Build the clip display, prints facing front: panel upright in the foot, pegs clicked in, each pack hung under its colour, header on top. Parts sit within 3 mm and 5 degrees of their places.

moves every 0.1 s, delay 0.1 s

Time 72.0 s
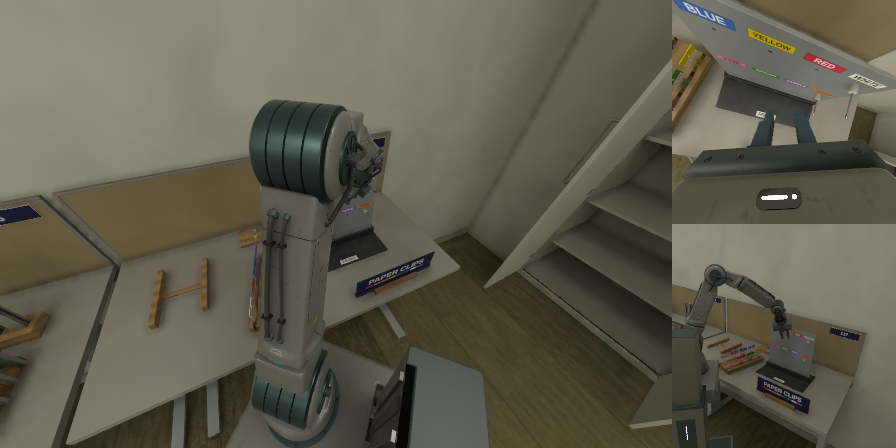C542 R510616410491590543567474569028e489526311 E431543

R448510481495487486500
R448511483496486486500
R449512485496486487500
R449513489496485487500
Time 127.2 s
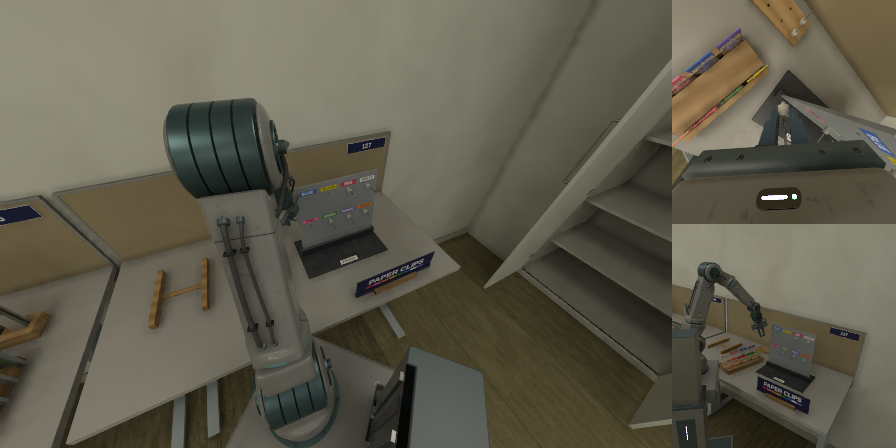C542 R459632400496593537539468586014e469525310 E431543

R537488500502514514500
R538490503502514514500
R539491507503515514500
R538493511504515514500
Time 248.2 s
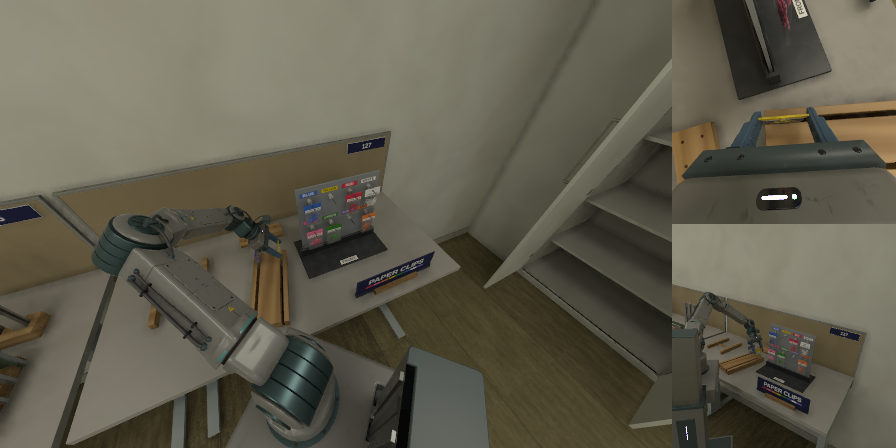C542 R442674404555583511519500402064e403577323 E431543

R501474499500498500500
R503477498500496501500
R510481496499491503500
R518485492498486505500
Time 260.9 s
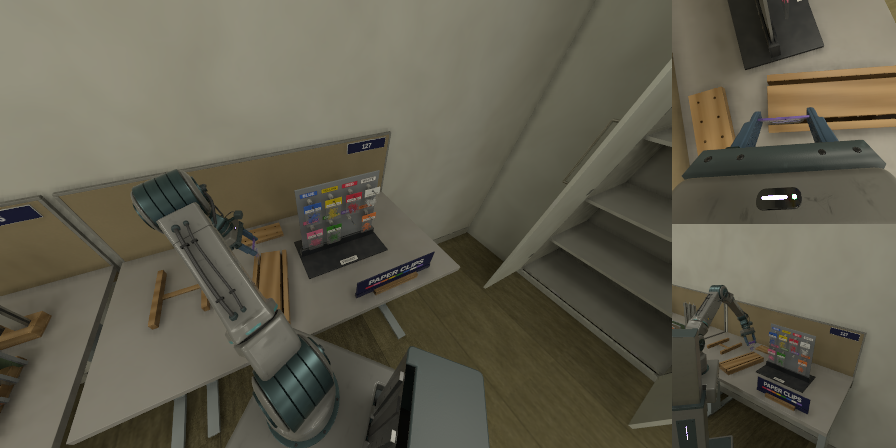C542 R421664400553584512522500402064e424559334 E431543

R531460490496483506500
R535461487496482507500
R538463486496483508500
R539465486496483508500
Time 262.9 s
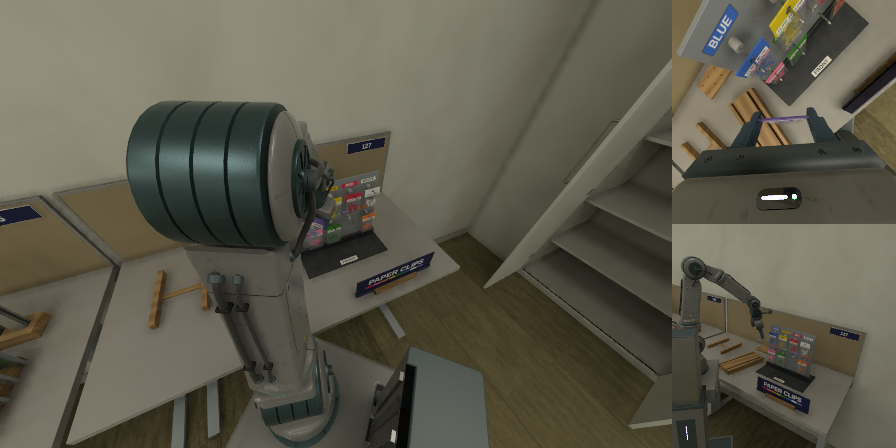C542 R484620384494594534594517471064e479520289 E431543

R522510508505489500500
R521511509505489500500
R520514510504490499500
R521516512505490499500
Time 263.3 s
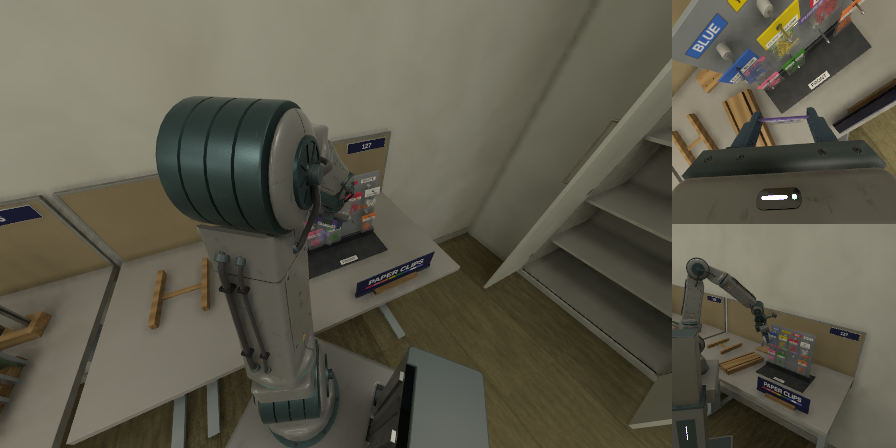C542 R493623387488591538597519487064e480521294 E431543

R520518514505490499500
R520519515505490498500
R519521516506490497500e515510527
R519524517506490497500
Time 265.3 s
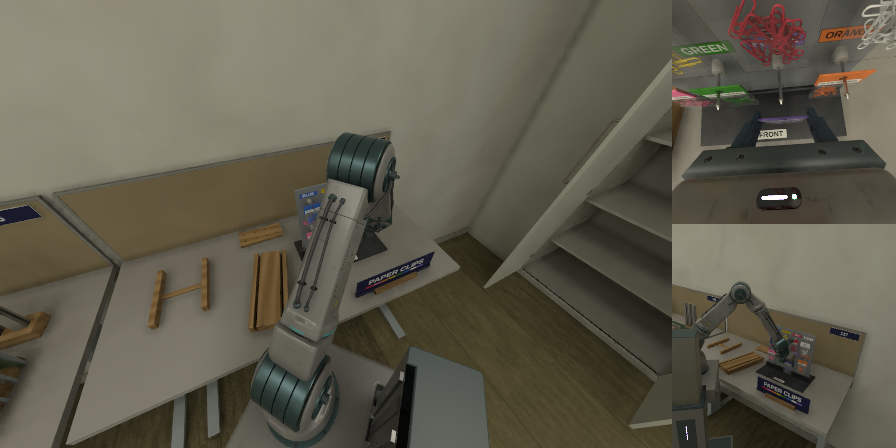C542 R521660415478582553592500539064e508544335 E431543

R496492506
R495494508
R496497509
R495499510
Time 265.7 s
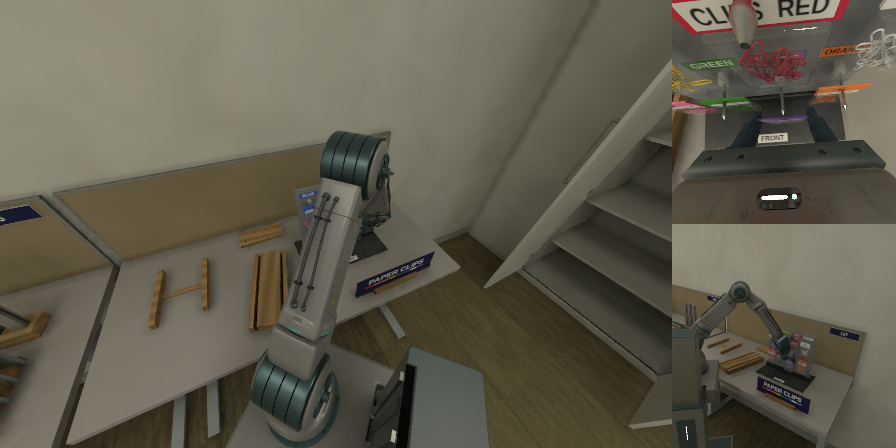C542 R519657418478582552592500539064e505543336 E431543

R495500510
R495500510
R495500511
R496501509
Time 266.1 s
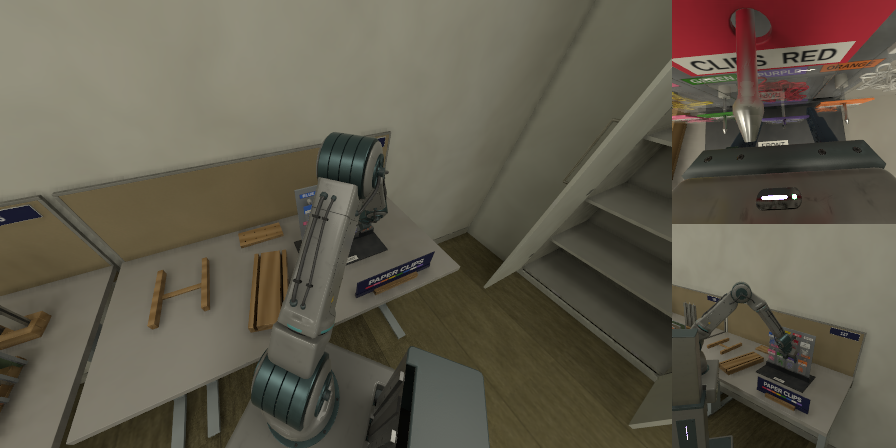C542 R517657423478582552592500539064e503544338 E431543

R497501507
R499501504
hold
hold
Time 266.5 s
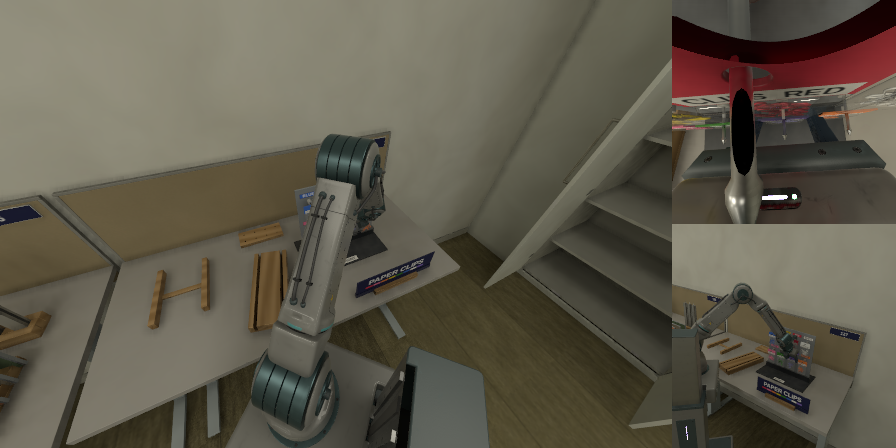C542 R516658425478582552592500539064e503546340 E431543

hold
R500499500500500500505
hold
hold
hold
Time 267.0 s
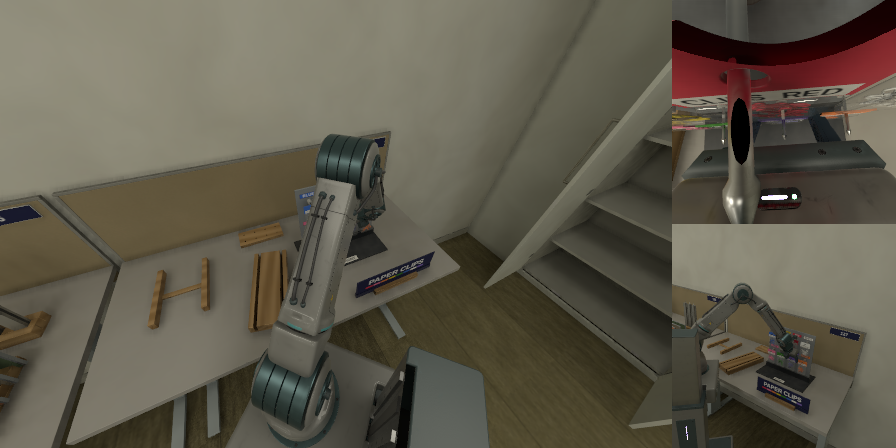C542 R516658425478582552592500539069e503546340 E431543

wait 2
R502491493
R505481487
R507474483500501500500
R507475484499502500500
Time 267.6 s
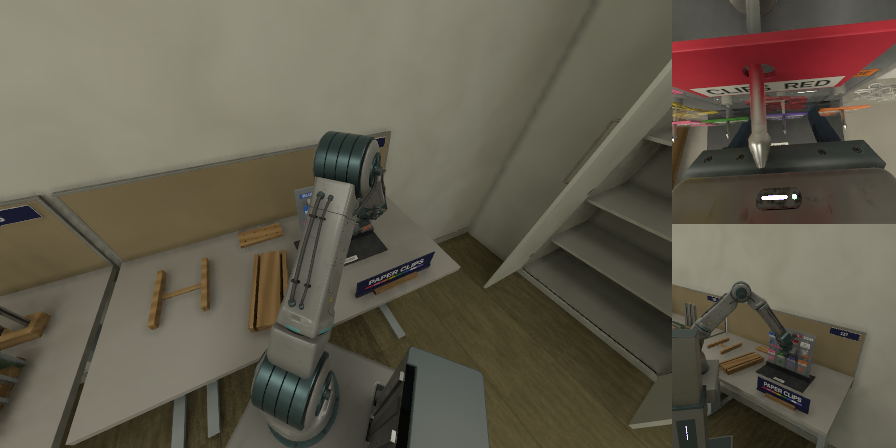C542 R517654423478582552592500539069e502543337 E431543

R506484486498508500500
R506493488497514500466
R507501487496517501500
R509505486496518501500
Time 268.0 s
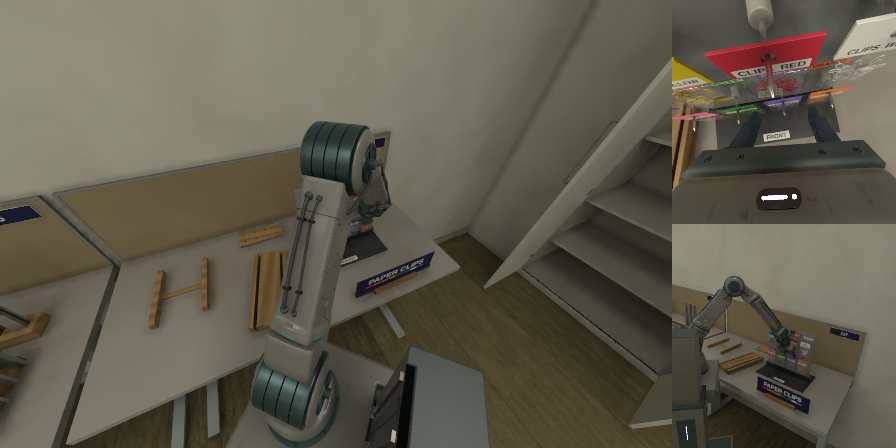C542 R520647417484584553596501528055e498537330 E431543

R511508484496519500500
R511510482496519499500
R513512481496519499500
R514513481496519500500
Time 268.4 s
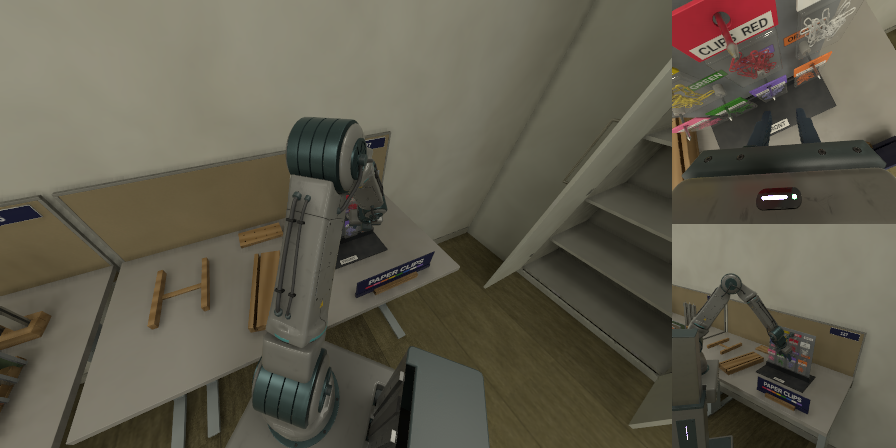C542 R524650410497586550600502501035e494535328 E431543

R517513480496519500500
R517512479495519500500
R519511478495519500500
R520509478496519500500
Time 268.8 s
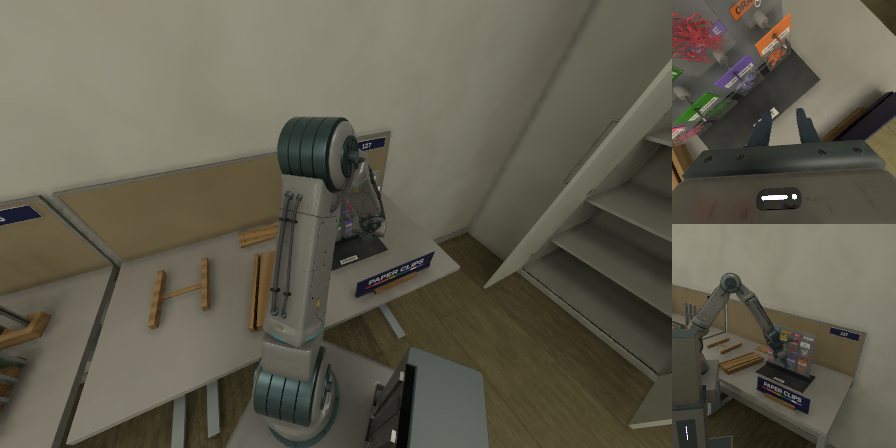C542 R531655401511589544596502473035e491535329 E431543

R521508477496519501500
R522506477496519502500
R522504478496519502500
R522503479496519503500
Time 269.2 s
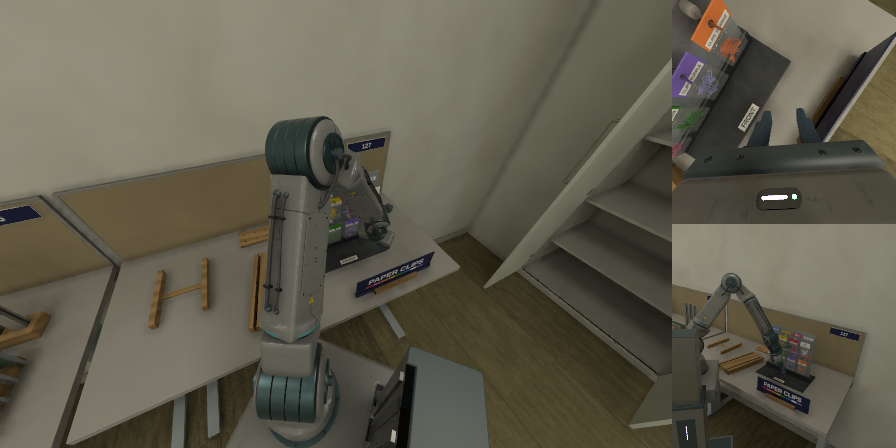C542 R538658393519591536587501451035e486537333 E431543

R522502480496518504500
R521502481496518504500
R520502482496519504500e489513517
R517503483496519504500
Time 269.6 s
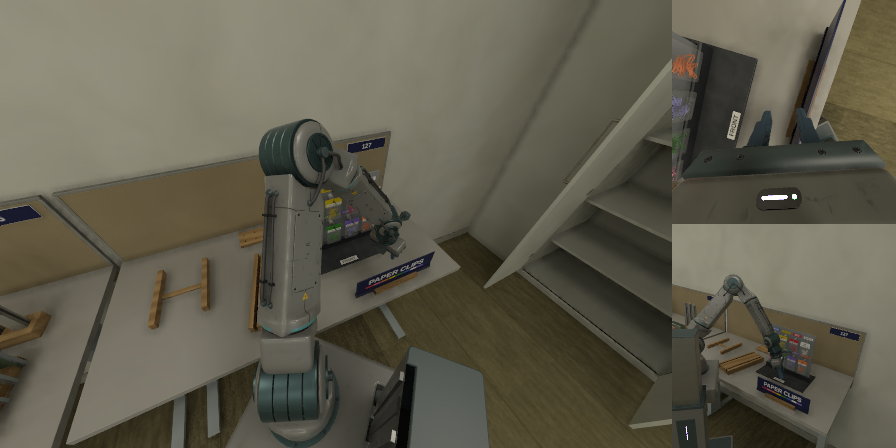C542 R549659383523594524568502427035e482540338 E431543

R515504487496517503500
R512506490497516503500
R507506495497512502500
R504505497498508501500
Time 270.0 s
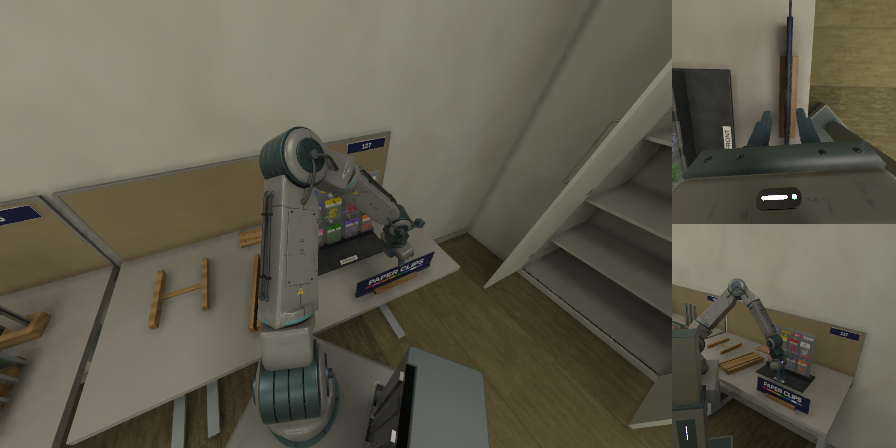C542 R555661377522597513547501412035e479546345 E431543

R501503499499504500500
hold
hold
hold
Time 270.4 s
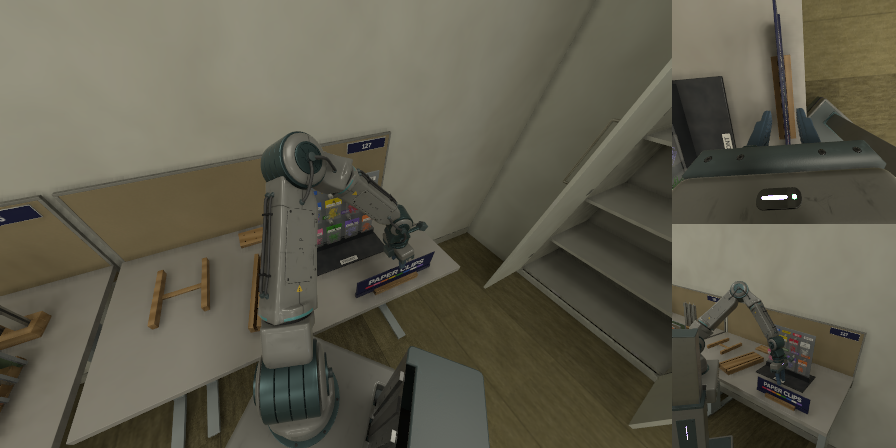C542 R556662376523597510540500408035e478549348 E431543

hold
R499508500500500500487
R499518500
R501525501
R504527503
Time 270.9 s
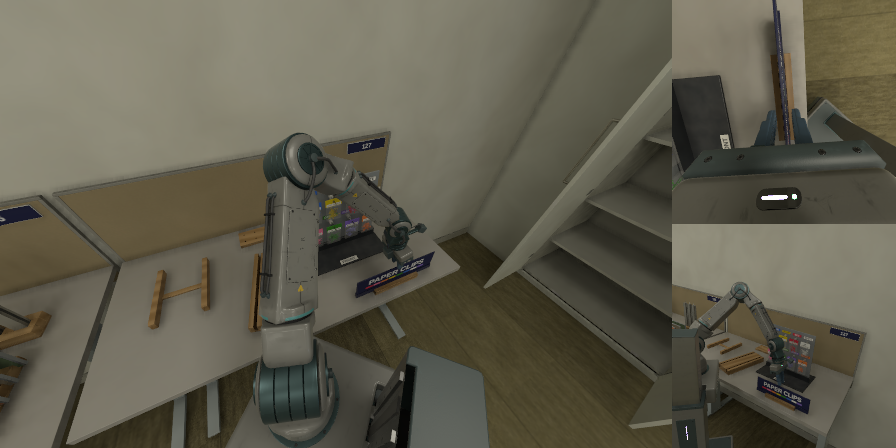C542 R556665376523597510540500408022e479550349 E431543

R505526503
R505522502
R504515501
R502509501
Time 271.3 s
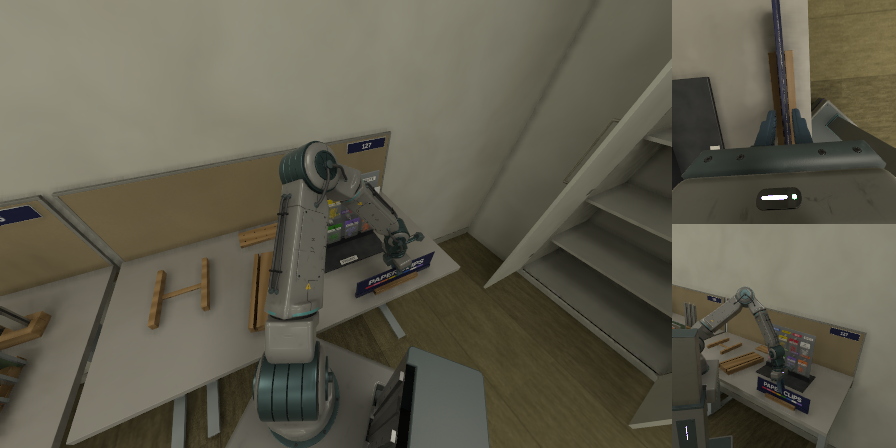C542 R558677377523597509540500408022e485556353 E431543

R501504500
hold
R500500500
R500500500500500500478
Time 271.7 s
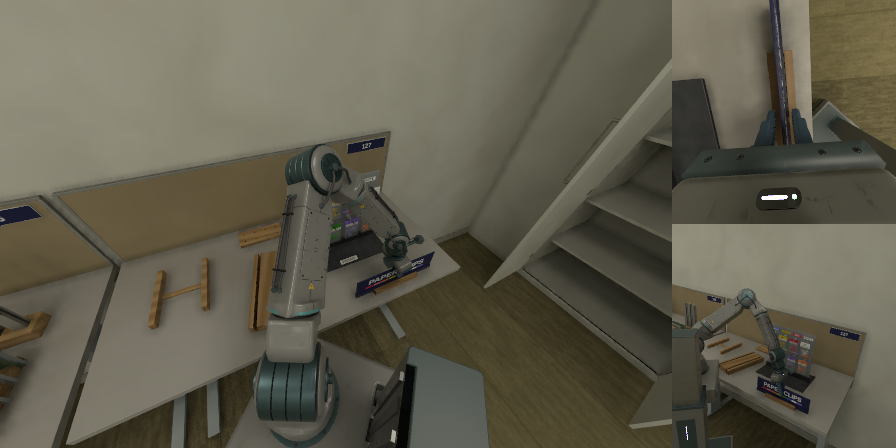C542 R558679377523597509540500408022e487557354 E431543

hold
hold
hold
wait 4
R500490500
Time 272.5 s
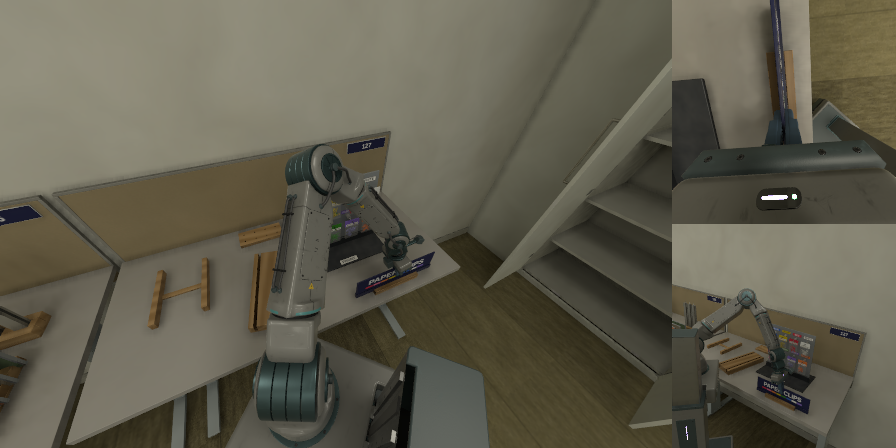C542 R558679377523597509540500408003e487557354 E431543

R499479501
R498474502
R495473504e482491493
R489467511e474491492
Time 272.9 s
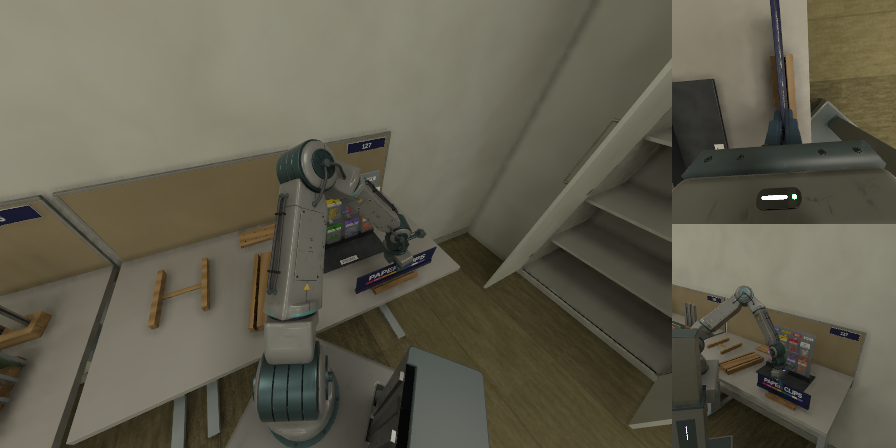C542 R558671378522597510540500408003e484554352 E431543

R483460517e468490490
R479456520e467489488
R478455521e469490487
R478454521e472490486
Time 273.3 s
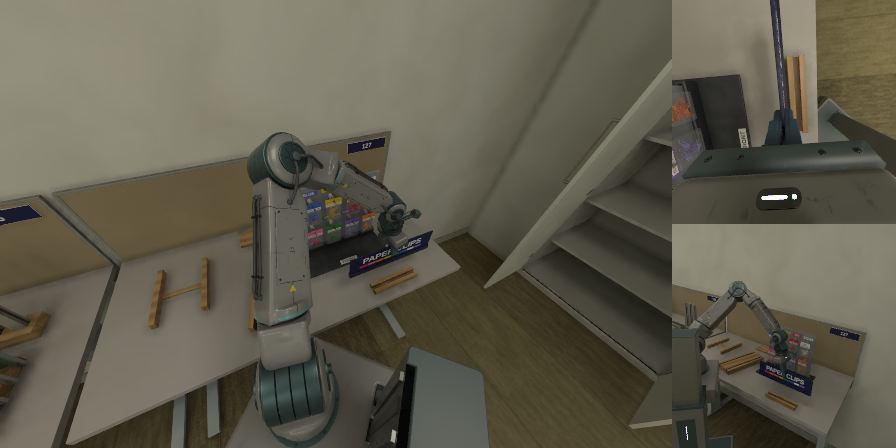C542 R551654385523597510540500408003e472550348 E431543

R478453520
R479453519
R480452518
R479452517
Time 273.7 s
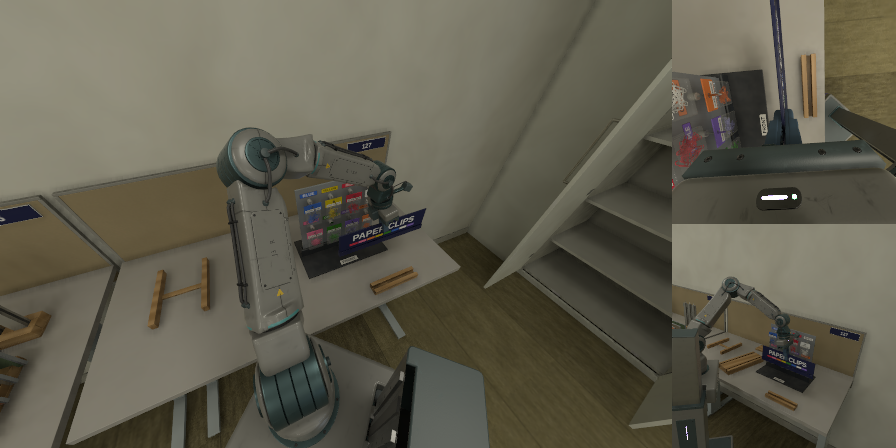C542 R541634394522597510540500408003e461546342 E431543

R478453517
R476455519500500499500e486498492
R474457521e486501495
R470460524500500499500
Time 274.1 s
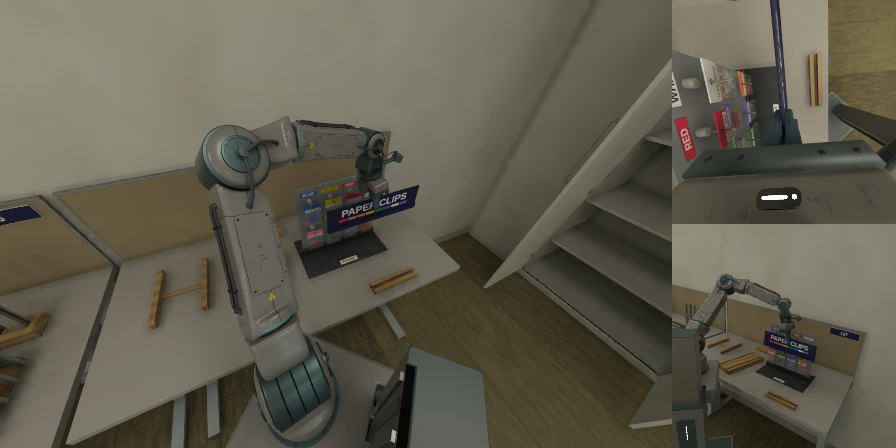C542 R532614402523597510540500408003e455543336 E431543

R469462526
R468465527501501499500
R467468529501501498500
R467473528
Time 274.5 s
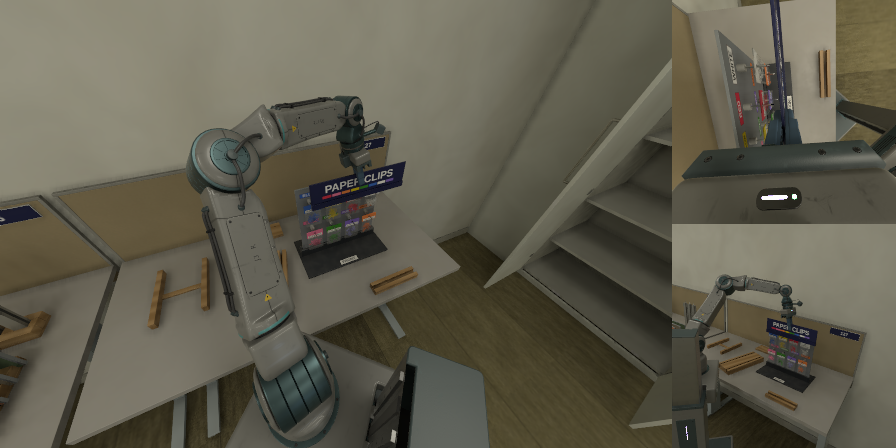C542 R519598413524596510539500408003e451544336 E431543

R469478527501500499500
R477485521
R484492514
R492496507500500500500
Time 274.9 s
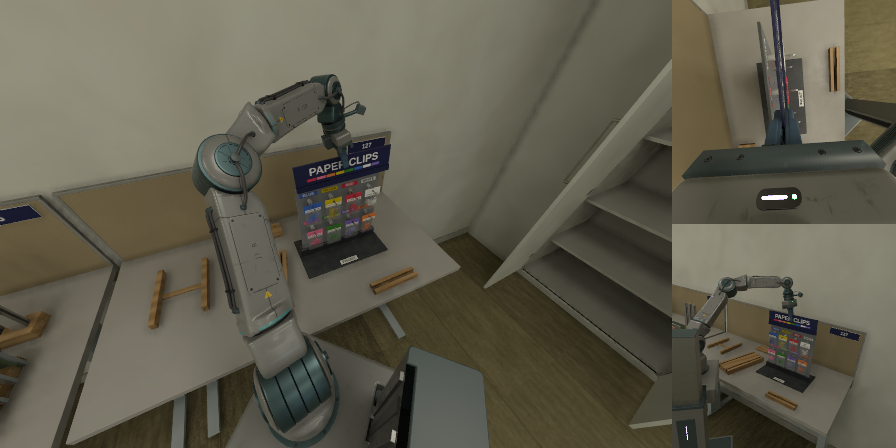C542 R507590424526596511539500408003e450548340 E431543

hold
R500500500
hold
hold
R499500502
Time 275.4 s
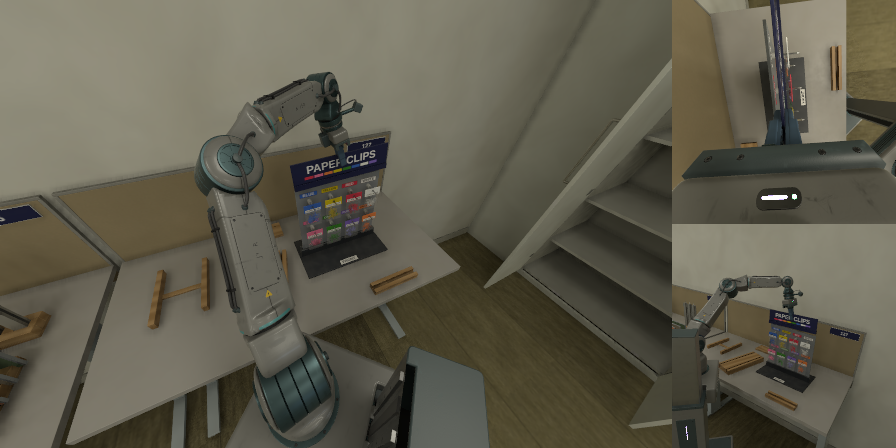C542 R506590425526596511539500408003e450549341 E431543

R498501504
R496502507501499500500
R495503509501499501500
R495503508501499501500
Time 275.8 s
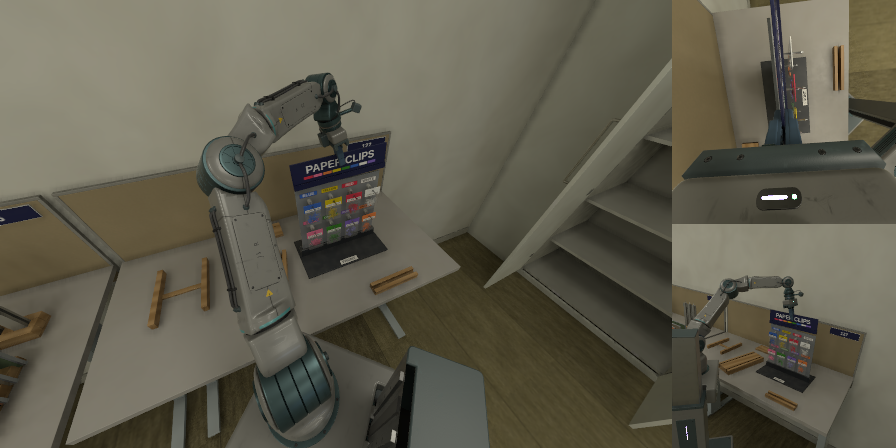C542 R505591427526596512540501408003e450549342 E431543

R497503506501500501500
R498503504
R499503502
R499504500
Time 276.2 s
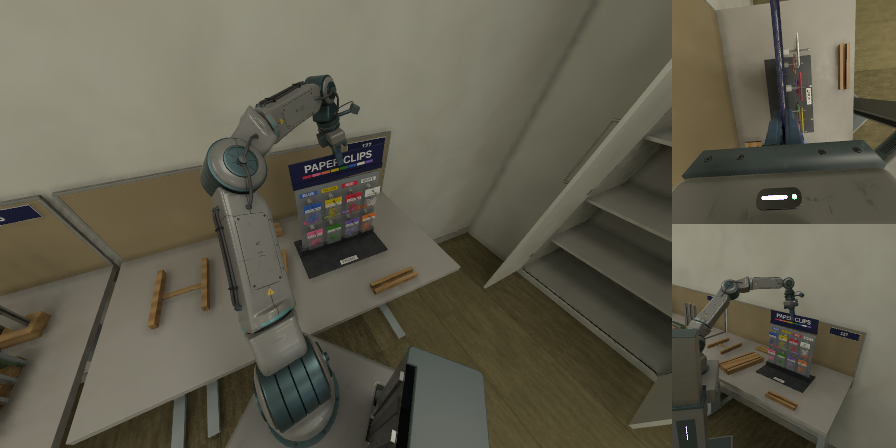C542 R504592430525596513540502408003e451551343 E431543

R499504500e496502500
R500503500e496503501
R500503500
hold
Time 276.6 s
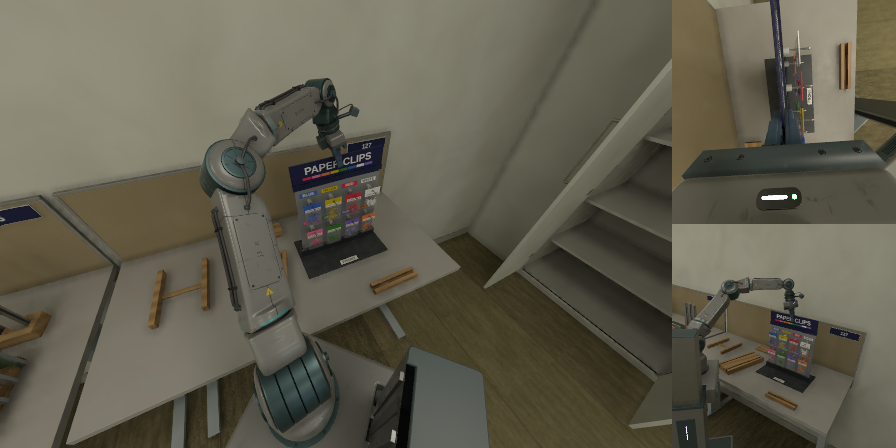C542 R504594430525596513540502408003e450552344 E431543

hold
hold
hold
hold
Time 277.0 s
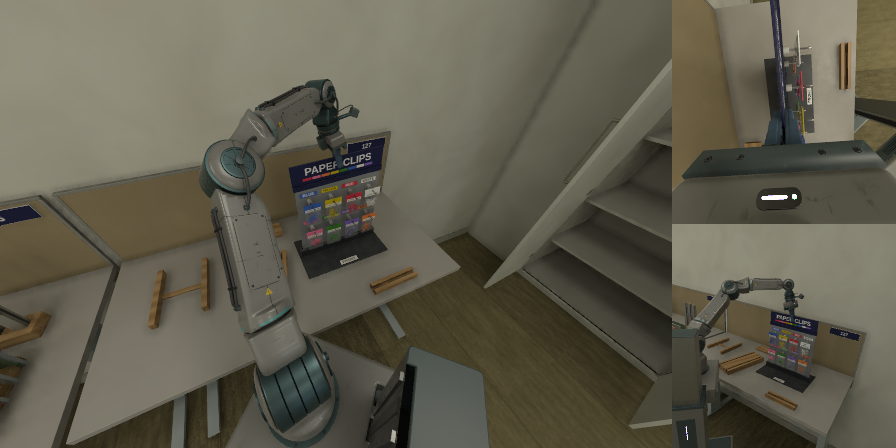C542 R504594430525596513540502408003e450552344 E431543

R500501500
R500503500500500501500
R500506500
R501508500500500501500
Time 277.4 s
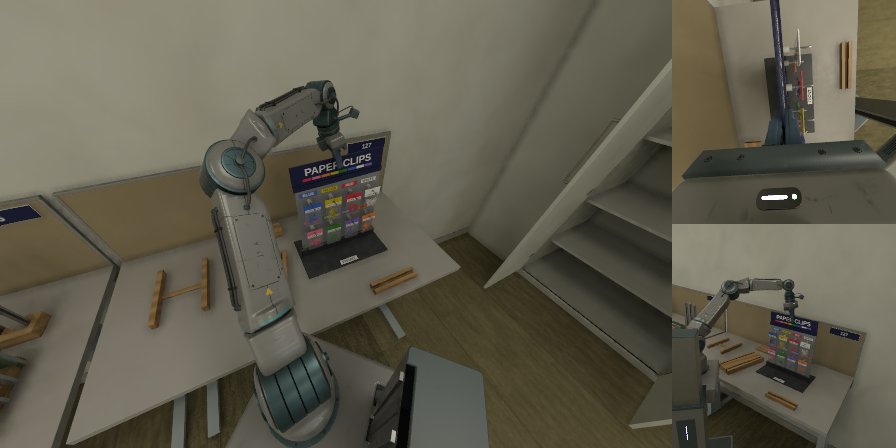C542 R504595430524596513540502408003e450552344 E431543

R501508500499500501500
R501506500499500502500
R500504500
R500503500
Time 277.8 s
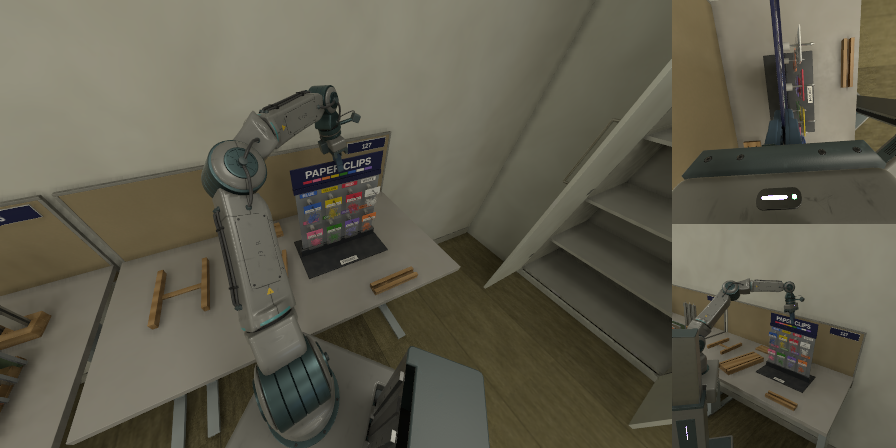C542 R504598430522597512540502408003e450552345 E431543

R500502500500500500500
hold
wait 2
R500502501
R499502502499500500500
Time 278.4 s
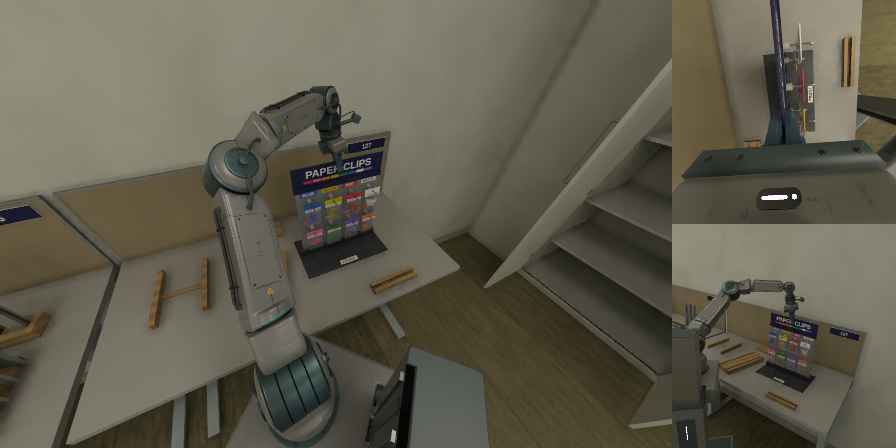C542 R504598430521597512540502408003e451552345 E431543

R498502504498500499500
R497502506498500499500
R497501506498500499500
R497501506
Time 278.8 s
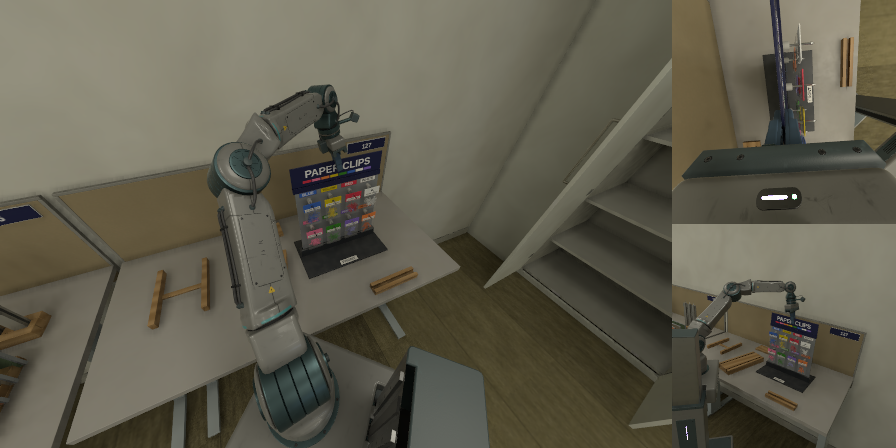C542 R503598432522597510540500408003e451554347 E431543

R498501505499500499500
R499501503
R499501502
R499501502500500500500
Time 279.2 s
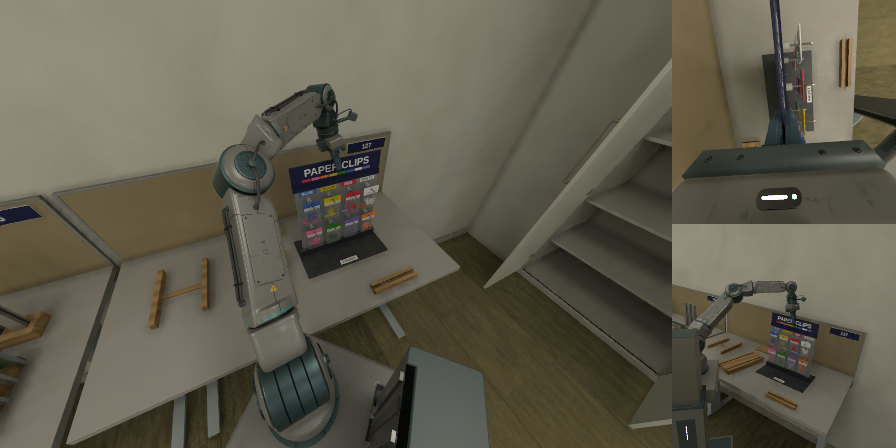C542 R503598433523597508540498408003e452556349 E431543

hold
hold
hold
hold
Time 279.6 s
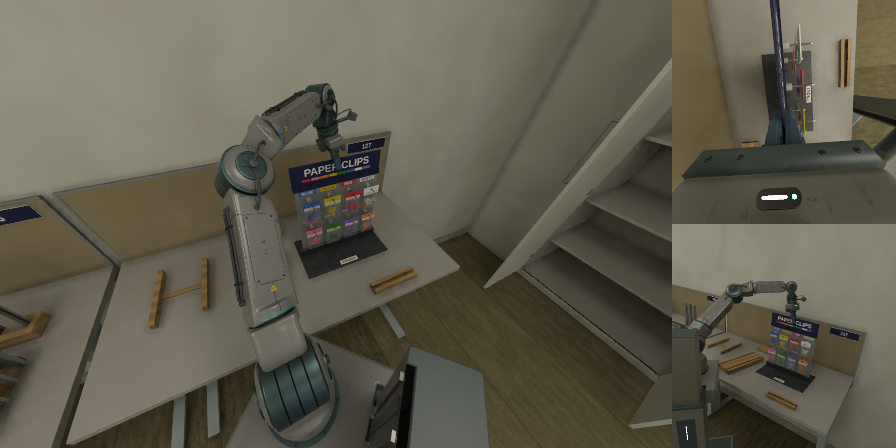C542 R502598433523597507540497408003e453556349 E431543

hold
hold
R499501503501500500510
R499501503500500500509
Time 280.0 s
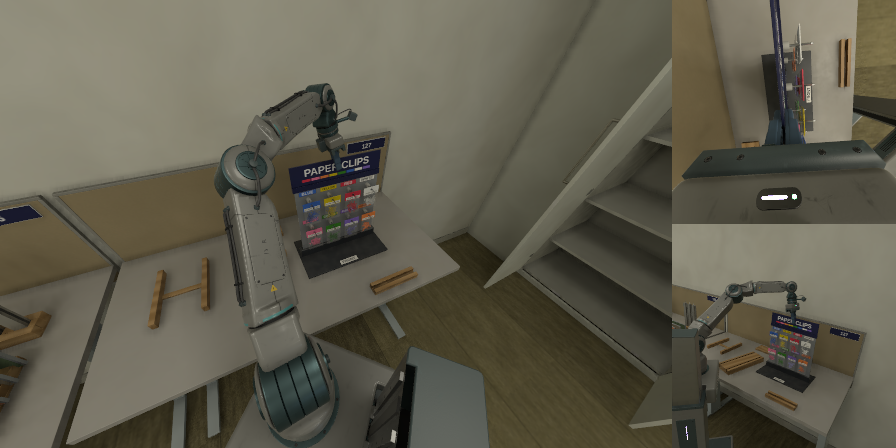C542 R502598433523597507540497408003e453556349 E431543

hold
hold
R500499499501500500500
R501499498501500501500
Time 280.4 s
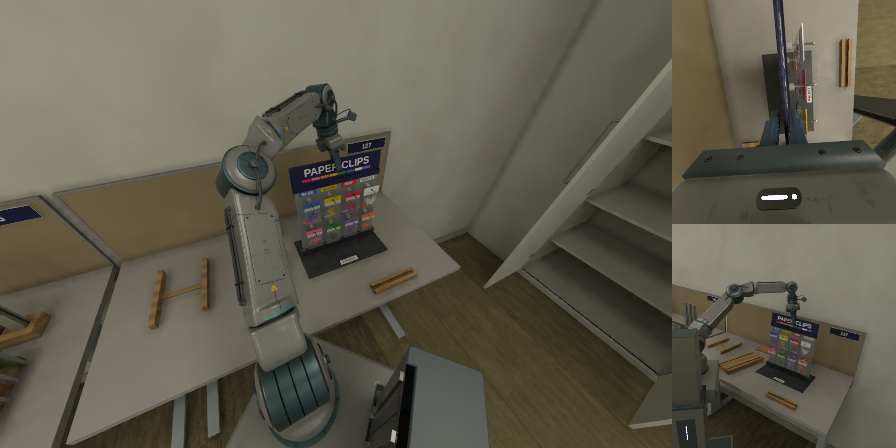C542 R502599434523597507540497408012e453557350 E431543

R501500496501500501500
R502500495502500501500
R501500496
hold
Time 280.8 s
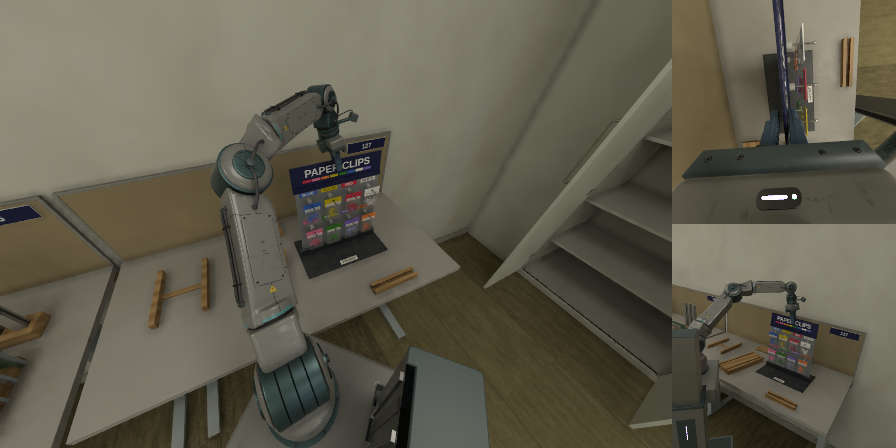C542 R503599432522597509540500408012e452555348 E431543

R501500499
R502500498501500500500
R502499497
R501499497
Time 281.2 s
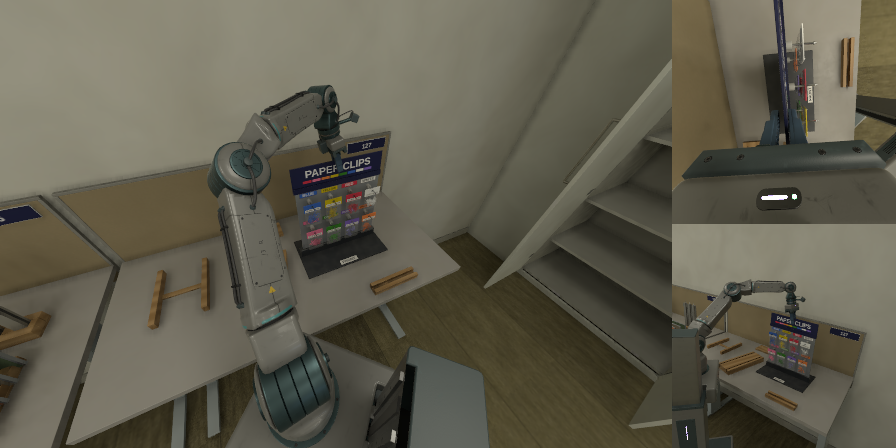C542 R503599431522597510540500408012e451554347 E431543

R501500498
R501501498501500501500
hold
hold
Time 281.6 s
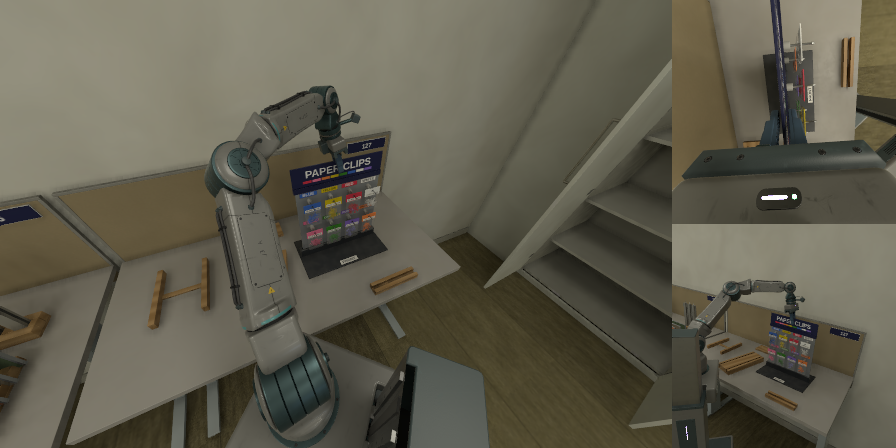C542 R504599431522597511540501408012e451553346 E431543

hold
hold
hold
hold
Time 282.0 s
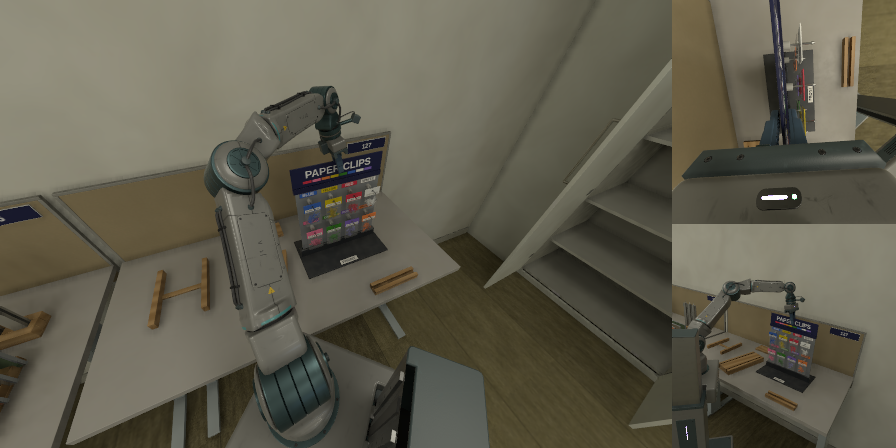C542 R504599430521597511540502408012e451553345 E431543

hold
hold
hold
hold
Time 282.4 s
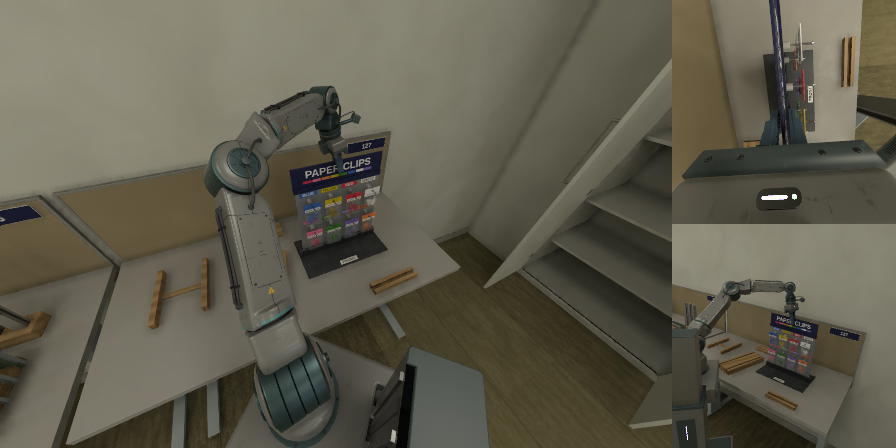C542 R504599430521597511540502408012e451553345 E431543

hold
R497488499500500500518
R495477497
R494469495
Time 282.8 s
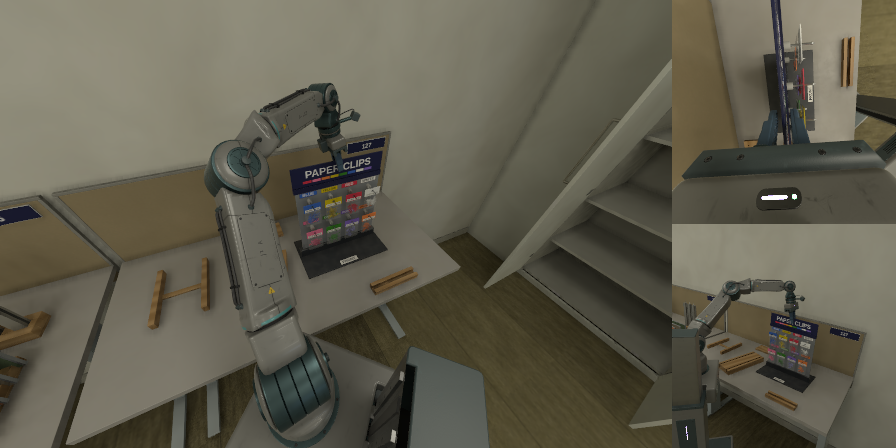C542 R503596430521597511540502408030e451552345 E431543

R493468495
R494472496
R495478494
R496479486e496492489
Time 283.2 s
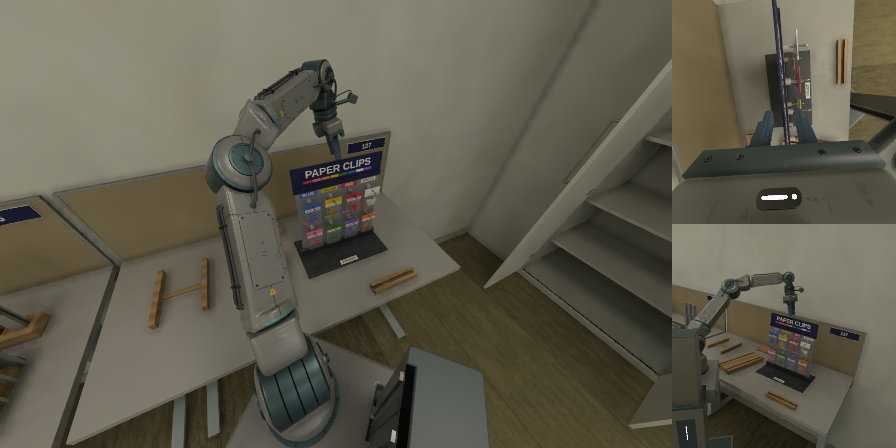C542 R501584429521597511540502408030e454549343 E431543

R496478476501500500510e490485479
R496477469e488481472
R497479466
R498484473499500500500
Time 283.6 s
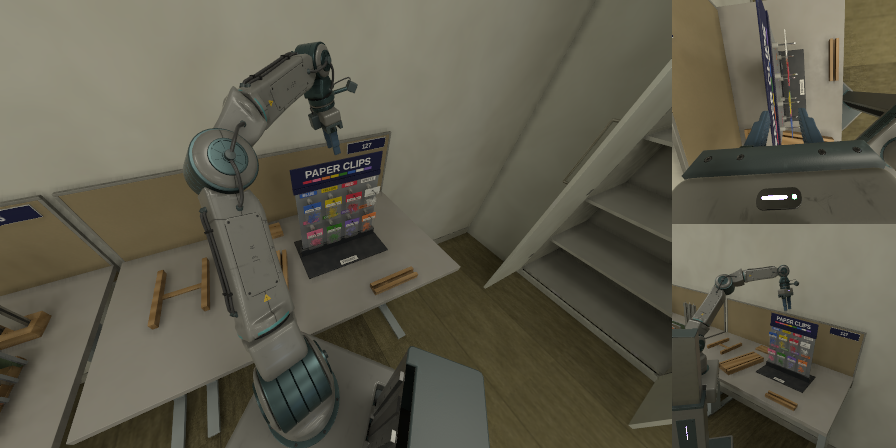C542 R499574418521597513540503408040e451544336 E431543

R499490482
R499495491
R500499497499500500500
hold
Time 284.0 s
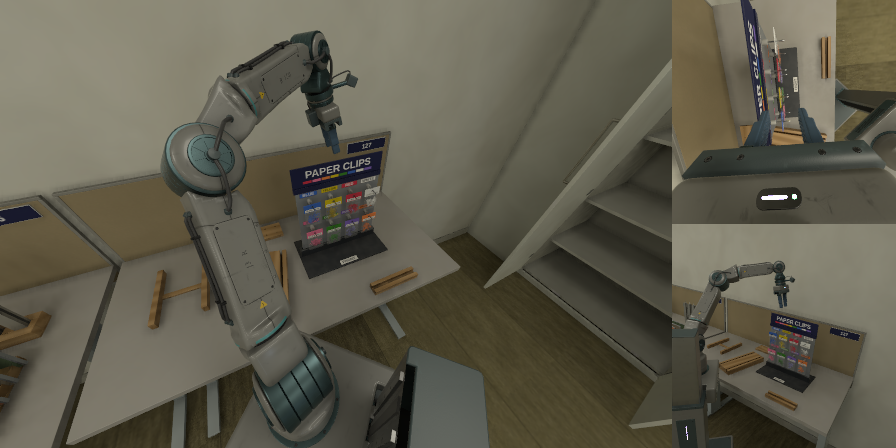C542 R498570411521597512540502408040e449539328 E431543

hold
hold
hold
hold
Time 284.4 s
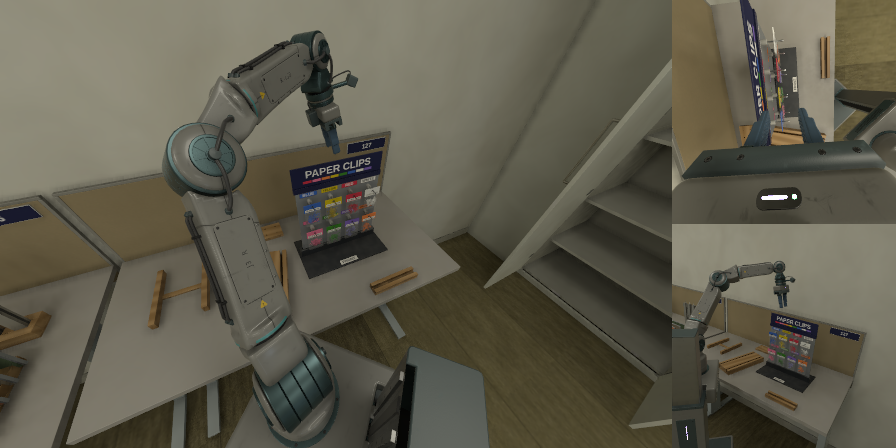C542 R498570411521597511540502408040e449539328 E431543

hold
hold
hold
hold
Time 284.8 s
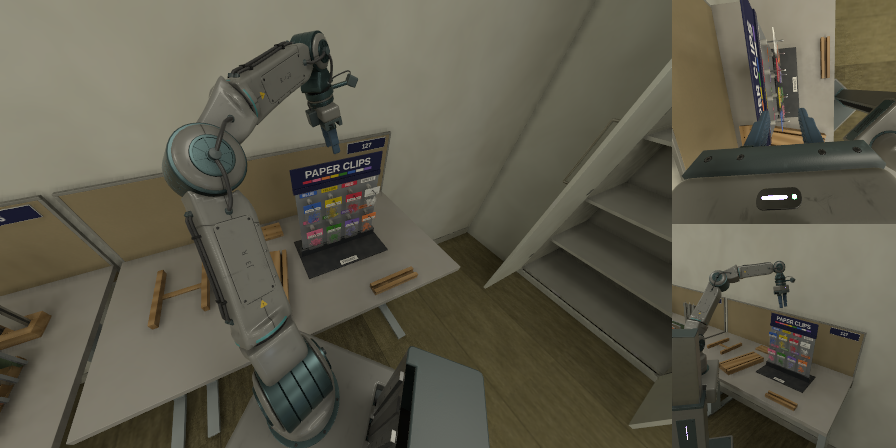C542 R498570411521597511540502408040e449539328 E431543

hold
hold
hold
hold
